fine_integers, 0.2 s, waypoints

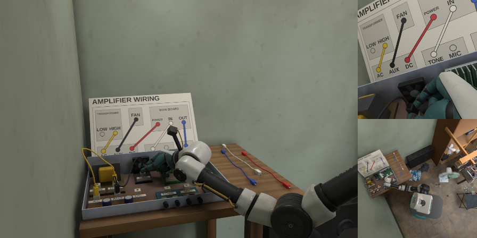R 789 -221 48, 77 40 -50, 46 -89 1, 0, tips 16 37 123, 16 59 125, 7 45 63, -11 43 56, -22 42 51. Base. Camera 212 558 440, 48 -85 -22, -87 -49 -2
78923,-22100,4803,-24604,-6123,-14278,46,1594,3652,12348,1573,5930,12470,688,4465,6316,-1054,4330,5566,-2183,4153,5104,0,0,0

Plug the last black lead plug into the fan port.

78743,-22149,4851,-24617,-6103,-14174,460,1594,3252,12348,1573,6330,12470,683,4418,6351,-1026,4282,5571,-2132,4139,5128,7,6,3
